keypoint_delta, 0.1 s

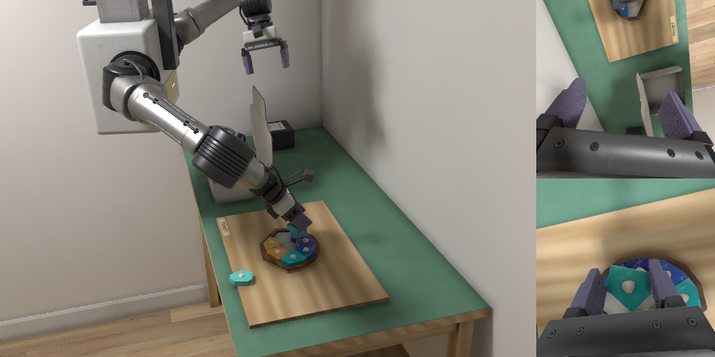R 46 778 1300, 60 79 14, 22 0 -98, 56. L -25 421 1521, 12 96 -25, -96 18 23, 94. Base. Camera 877, -2 45 89, 100 5 0

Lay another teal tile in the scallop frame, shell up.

R464511515492500503502500522 L500500500 B500500500
